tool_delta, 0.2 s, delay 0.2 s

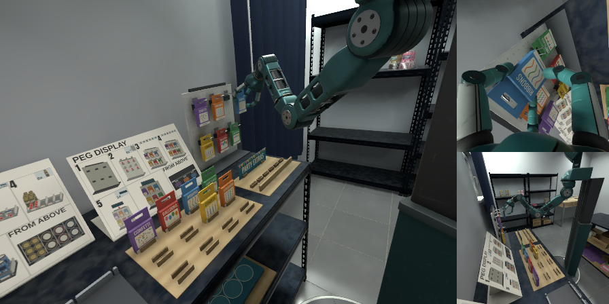R 61 158 1054, -49 78 38, -23 31 -92, 64, tips 0 -45 152, 25 14 149, -41 23 152. Base. Camera 462, -4 37 93, 99 11 0

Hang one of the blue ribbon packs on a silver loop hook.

R488493514499500499486t500513498i500500500m516491497 B500500500
